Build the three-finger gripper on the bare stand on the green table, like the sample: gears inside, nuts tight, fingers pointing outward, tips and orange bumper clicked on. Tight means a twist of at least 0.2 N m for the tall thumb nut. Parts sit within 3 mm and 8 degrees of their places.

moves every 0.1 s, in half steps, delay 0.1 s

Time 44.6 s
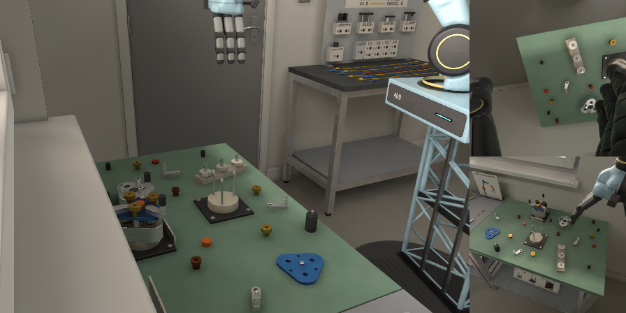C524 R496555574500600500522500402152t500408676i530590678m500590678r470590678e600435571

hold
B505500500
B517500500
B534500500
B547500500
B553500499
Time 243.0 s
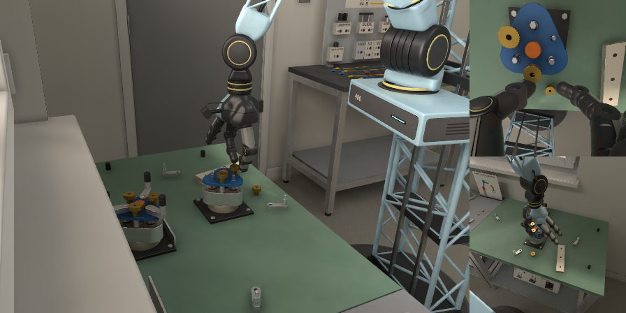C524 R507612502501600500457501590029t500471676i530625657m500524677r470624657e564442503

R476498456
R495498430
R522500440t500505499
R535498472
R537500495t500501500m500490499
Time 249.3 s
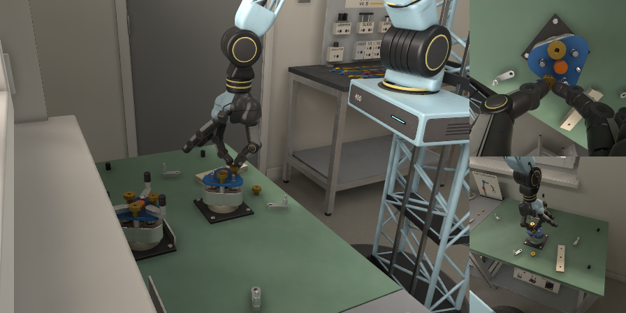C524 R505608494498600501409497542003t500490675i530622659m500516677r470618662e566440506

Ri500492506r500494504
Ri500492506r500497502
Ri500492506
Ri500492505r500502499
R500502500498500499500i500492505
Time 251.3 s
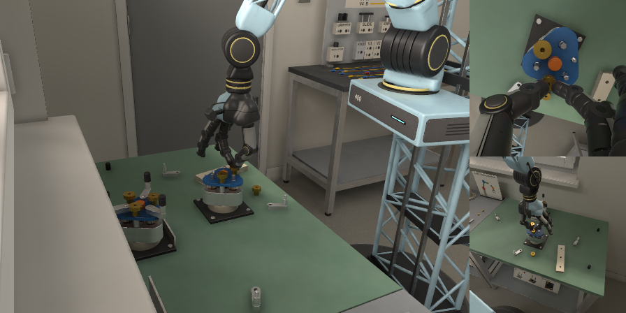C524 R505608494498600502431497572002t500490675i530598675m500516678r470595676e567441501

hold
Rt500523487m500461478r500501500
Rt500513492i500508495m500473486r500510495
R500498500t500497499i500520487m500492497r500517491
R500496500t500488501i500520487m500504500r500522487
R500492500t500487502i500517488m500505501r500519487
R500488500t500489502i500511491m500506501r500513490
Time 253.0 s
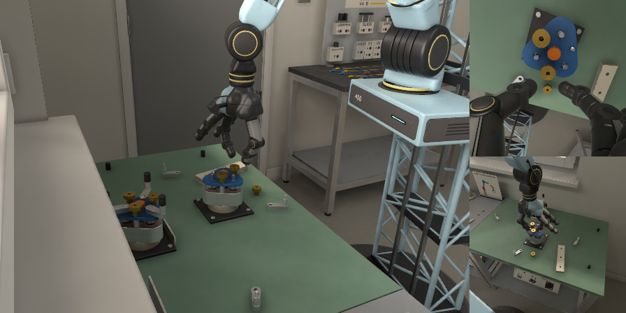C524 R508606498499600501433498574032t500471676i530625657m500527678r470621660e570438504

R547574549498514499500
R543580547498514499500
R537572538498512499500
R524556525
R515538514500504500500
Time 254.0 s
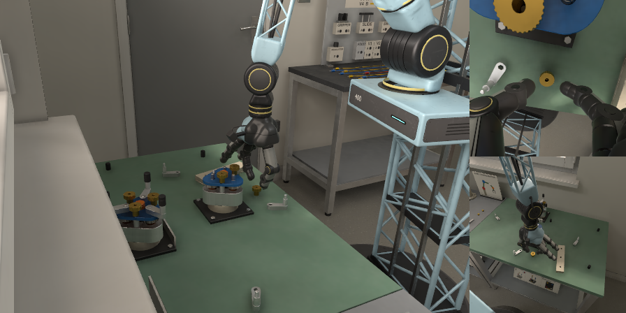C524 R521628511500600500444500583035t500470676i530625657m500528678r470621660e551448510

R501508498
R501514496
R501524496
R500528500
R500522500
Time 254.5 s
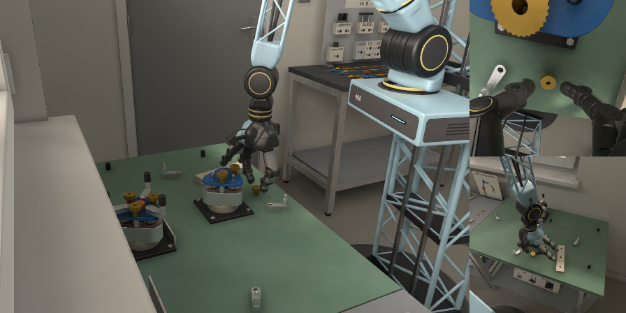C524 R521631510500600500444500583035t500470676i530624657m500528678r470621660e549450510

R500510500
R500504500
hold
hold
hold
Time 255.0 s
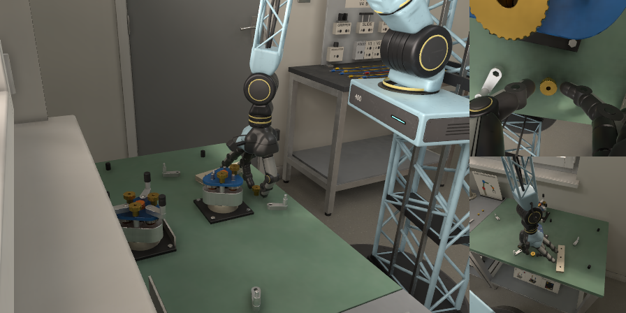C524 R521635511500600500444500583035t500470676i530624657m500528678r470621660e546453511

Rt500502500m500498500r500503497
Rt500506500m500494500
hold
Rt500506500m500494500r500504496
Rt500506500m500494500
Rt500506500m500494500
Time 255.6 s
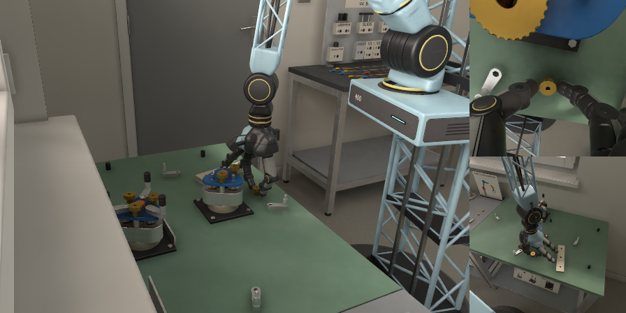C524 R521635511500600500444500583024t500475676i530625657m500522678r470620661e546452511

Rt500503499m500495498
Rt500507497i500495504m500488495r500502498
Rt500512495i500493506m500480492r500498502
Rt500513494i500492506m500479491r500495504
Rt500514495i500492506m500478492r500493505
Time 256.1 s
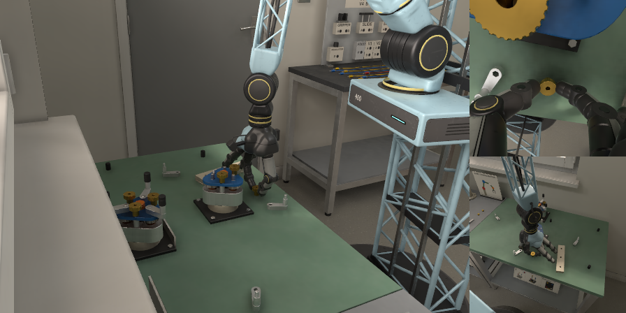C524 R521635511500600500444500583020t500478676i530620661m500520678r470617663e546452511

Ri500492506m500478491r500493505
Ri500492505r500493505
Ri500492505r500493505
Ri500492505r500495503
R500496500i500492505r500499501
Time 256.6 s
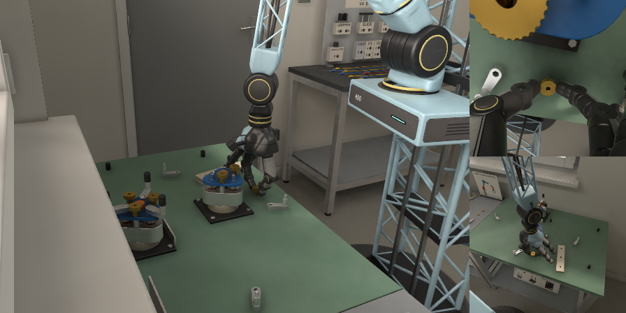C524 R521635511500600500444500583019t500478675i530608669m500521678r470607671e546452511

R498484499i500492504
R495468497i500492504r500499500
R487446491500504500500i500493504r500499500
R474430485500506500500
R463418480500508500500r500496502
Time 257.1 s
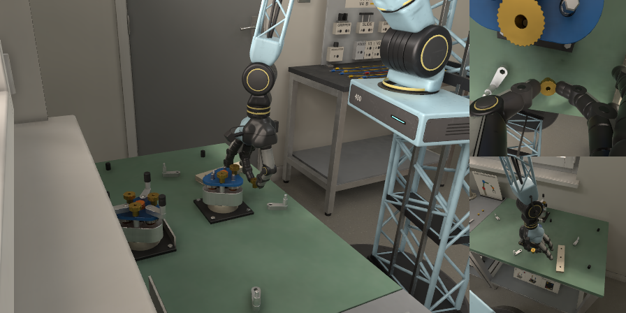C524 R519626509500600500446500584019t500478675i530596675m500521678r470605672e552448509

R455414478500510500500
R451412476502510501500r500494503
R450418475503510499500
R443438470501512498500r500496502
R435464467500514500500r500496502
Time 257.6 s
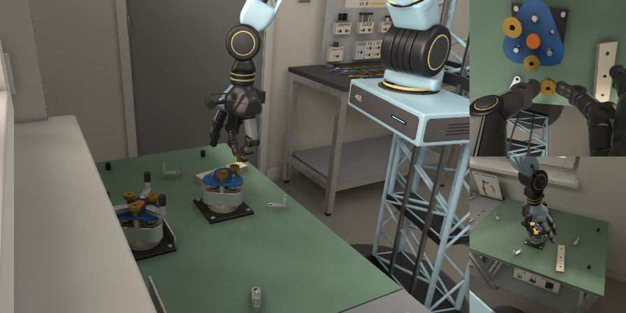C524 R507605503500600500453500588019t500478675i530595677m500521678r470599674e569439504

R432490468500514500500
R439508470502512501500
R455520478502508501500
R475522486500504500500
R491514496
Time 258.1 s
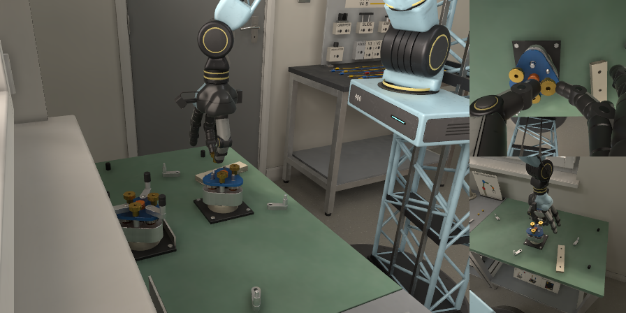C524 R492604496500600501462499593019t500478675i530595677m500521678r470596676e565444497

hold
hold
hold
R500502500
R499506502501500503500
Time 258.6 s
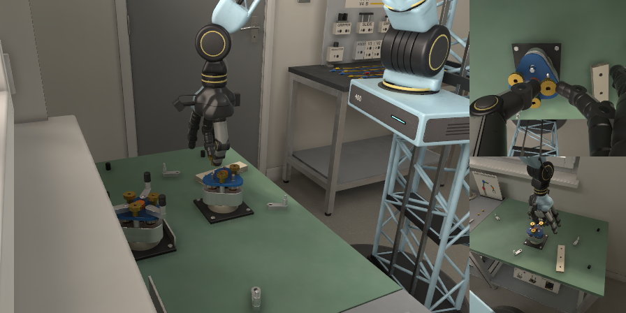C524 R492606496500600501463499593019t500478675i530595677m500521678r470596676e563445497

R499510502
R499512502
R500512500
R500512500
R500510500
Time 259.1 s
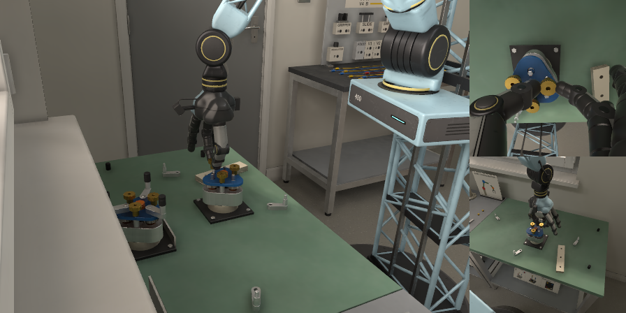C524 R491608496499600501463499593019t500478675i530595677m500521678r470596676e561446496

R500510500
R500512500
R502510501
R500500500
hold
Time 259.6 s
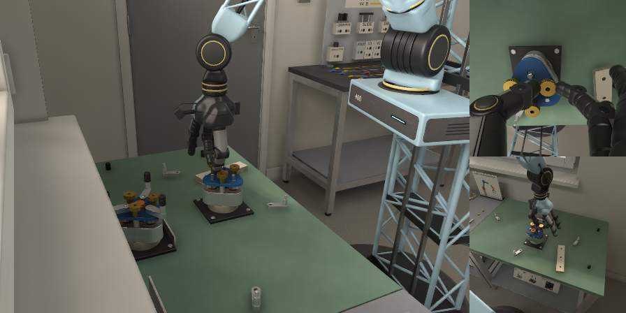C524 R491611496499600501463499593019t500478676i530595677m500520678r470596676e560448496

hold
hold
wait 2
R502498501500504500500
R502498501500524500500
R502498501498546499500
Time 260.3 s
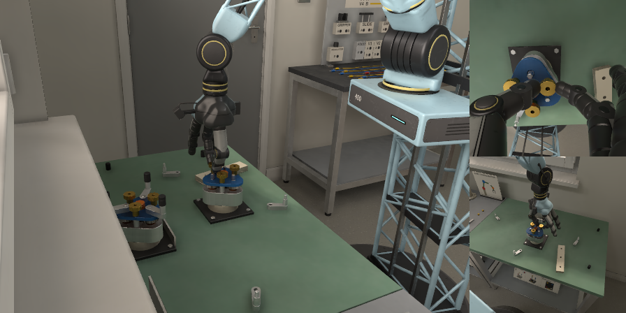C524 R491611496498600501466499594019t500478676i530595677m500520678r470596676e560447495

R500500500498570499500
R498500499500588500500
R501500498500594500500
R502500501500590500500
R502500501500572500500
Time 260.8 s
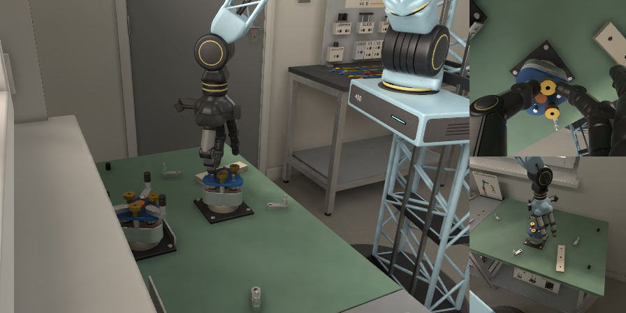C524 R492610496499600501534500594019t500478676i530595677m500520678r470596676e563450487

R503500499501550498500
R502500501501526498500
R502500501
hold
R502500501500500500500
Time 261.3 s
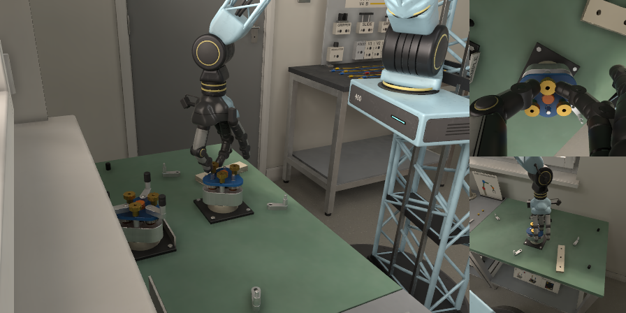C524 R491611496500600501562499578019t500478676i530595677m500520678r470596676e564453481

Rt500510496m500484494r500499500
Rt500503499m500494498
Rt500499500m500501500r500501500
Rr500501500
Rm500501500
Rt500499500m500501500
Rt500497500m500503500
Rt500495500i500510495m500505500r500509495
Rt500495500i500517491m500504500r500516491
Rt500498500i500518489r500520487
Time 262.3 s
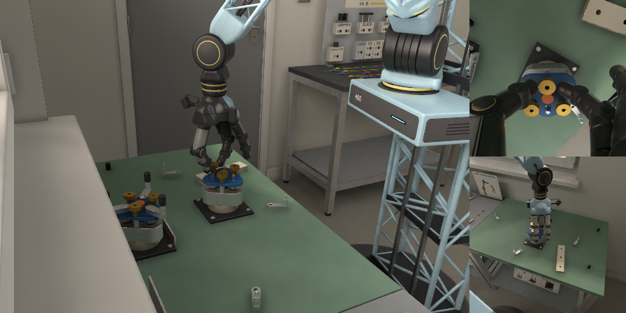C524 R492611496500600501562499578028t500473676i530596676m500524678r470598675e565453481

Ri500515490r500518487
R500500500500496500500i500512491r500512490
R500500500499492502500i500511491r500508493
R500500500497490501500
R502500504497490501500r500503498
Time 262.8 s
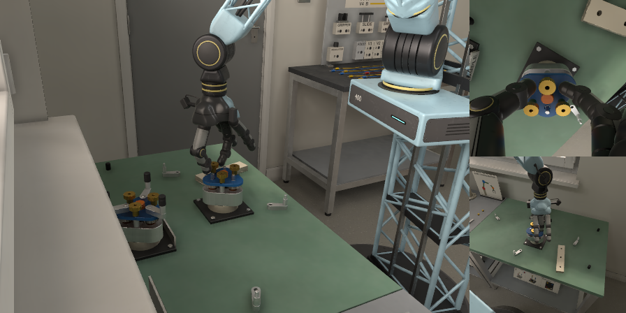C524 R492611496500600501560499580032t500471676i530620661m500526678r470622659e564452481

R507502514i500502498
R512504525
R504504531
R493504533t500504499
R480504535t500509498
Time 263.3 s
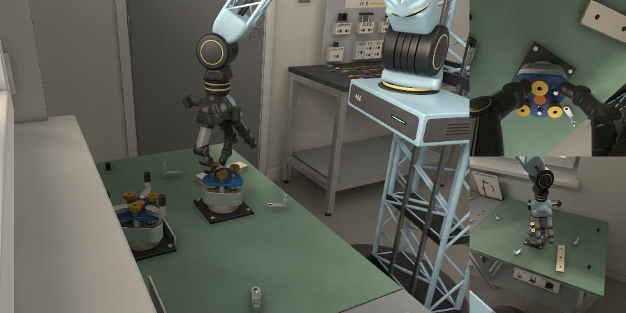C524 R493611499499600499556501583039t500464677i530624657m500526678r470625657e563451485

R474502526t500512497
R461502479t500512497
R452500435
R476500434t500500501
R509500461t500497501
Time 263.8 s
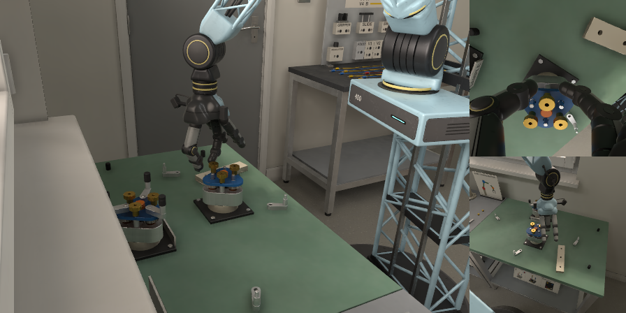C524 R484611497500600500556500583029t500474675i530625657m500527678r470625657e559455483

R529498485
R541500488
R550500511m500494498
R548500540m500489497
R522500555m500491498
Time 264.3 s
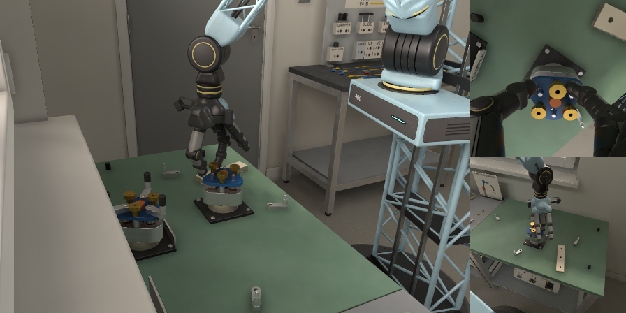C524 R490611493499600500556500583037t500472676i530624657m500532679r470625657e563453482

R495500544m500498500
R480502537t500507499m500501501
R474502526t500510498
R460502481t500511498
R450500437
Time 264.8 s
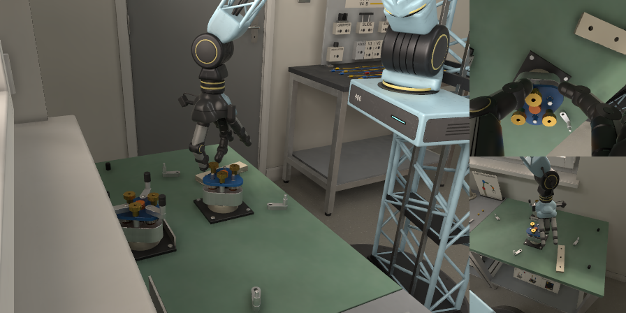C524 R489611503500600500556501583035t500468677i530625657m500526678r470625657e560452487

R476500434t500501500
R511500462t500498500
R530498484
R539500487
R550500511
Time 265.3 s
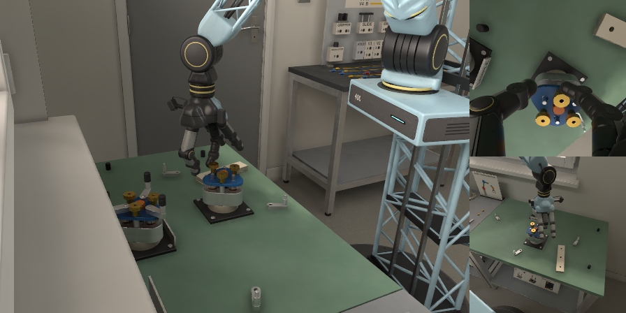C524 R485611494499600500556500583036t500472676i530625657m500531679r470625657e561455481

R549502542m500489497
R524502554m500491498
R496500543m500498499
R480502537t500507499m500500501
R473502528t500511499m500501501
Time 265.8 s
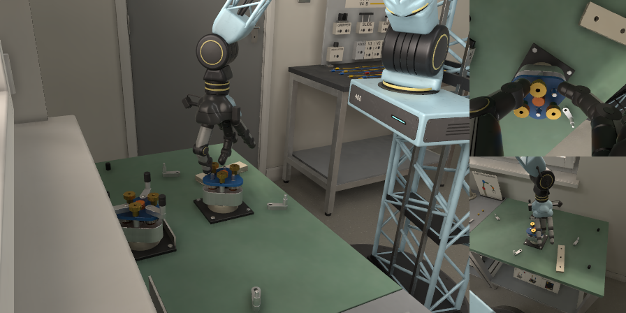C524 R492611500499600499556501583039t500463677i530625657m500525677r470625657e562451486

R459500483t500512498
R450498437t500507499
R476500434t500501500
R511500462t500498500
R530498484
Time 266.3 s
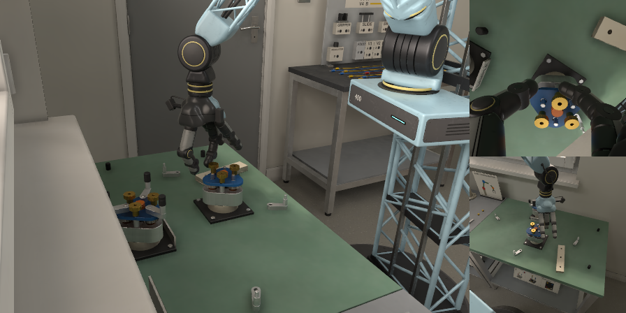C524 R483612494500600500556500583029t500474676i530625657m500526678r470625657e559456481

R539502487
R550502511m500495498
R548500540m500489497
R523498553m500491497
R496498543m500498500
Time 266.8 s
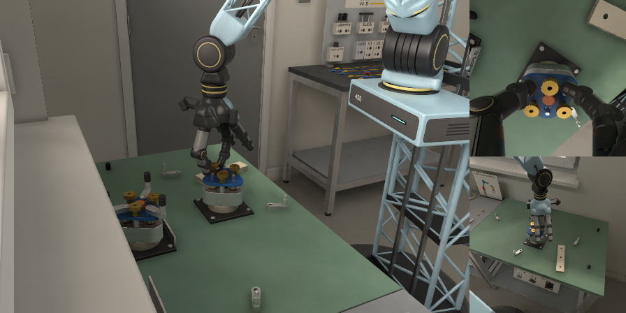C524 R492612496499600500556500583033t500472676i530625657m500528678r470625657e563452484

R480502537m500501501
R473502528t500510498
R459502483t500511498
R450500437
R476500434t500501500
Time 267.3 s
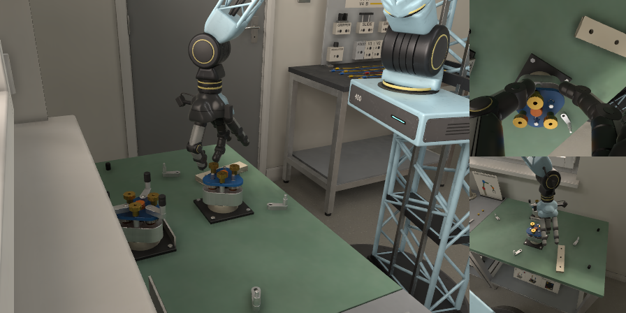C524 R487611502500600499557501582032t500471676i530625657m500526678r470625657e559453486

R511500462
R530498484t500498501
R541500488t500498500
R550500511
R548500540t500499500m500489498
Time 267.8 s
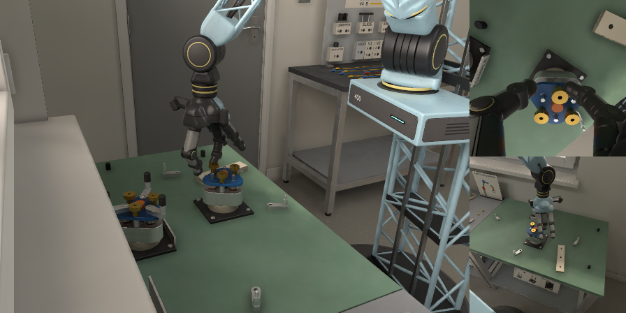C524 R487611493500600500556500583040t500472676i530625657m500536680r470625657e562454481

R523500553m500491498
R496500543m500498499
R480502537t500507499
R473502528t500510498
R460502484t500511498
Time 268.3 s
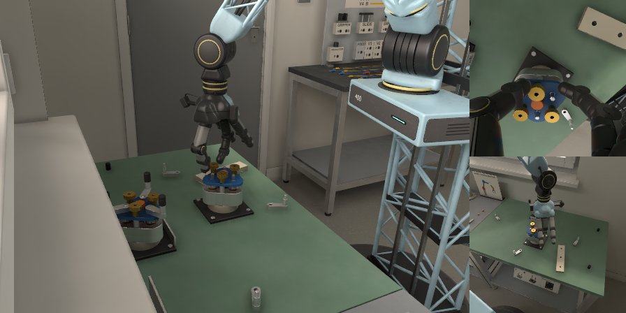C524 R491611501499600499556501583038t500464677i530625657m500525678r470625657e561451487

R450500437
R476500434t500501500
R511500462t500498500e517504473
R530498484
R539500487
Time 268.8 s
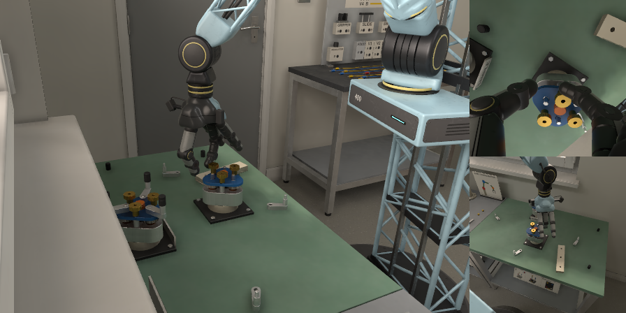C524 R484611494499600500556500583031t500473676i530625657m500527678r470625657e560456481

R552500512
R550500540m500490499
R523502553m500492499
R496500543m500498500
R480502537t500507499
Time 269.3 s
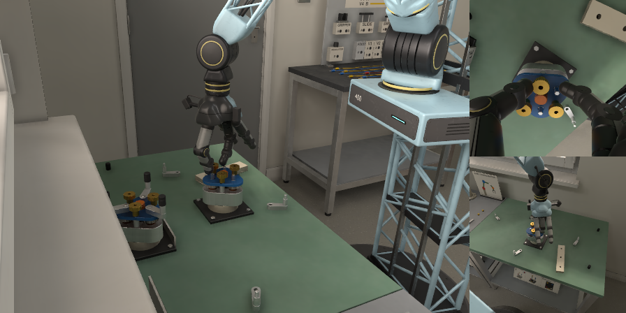C524 R493611498499600499556501583038t500465677i530625657m500526678r470625657e563451484

R478502534t500510498m500501500
R486502522t500511498
R493500507
R498500499t500501500
hold
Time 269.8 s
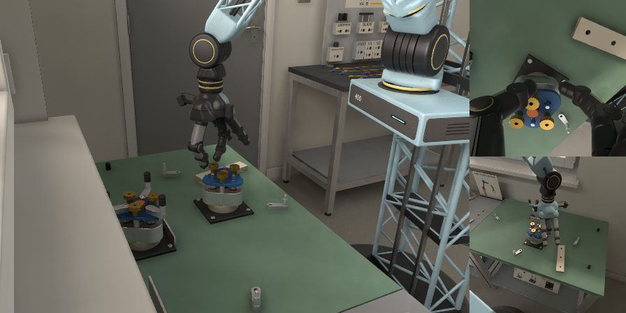C524 R489611505500600500556500583030t500473675i530625657m500526678r470625657e559452487

Rt500498501
hold
R487500480
R463500440t500499500
R464500427
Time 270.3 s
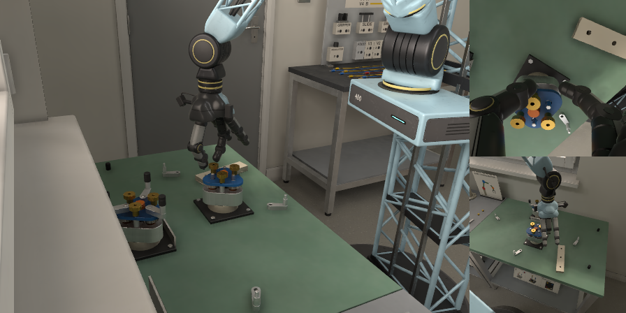C524 R488611503500600500556500583031t500472676i530625657m500526678r470625657e559453486

R495500449
R523498479
R536500485
R544500498
R552500527m500491498
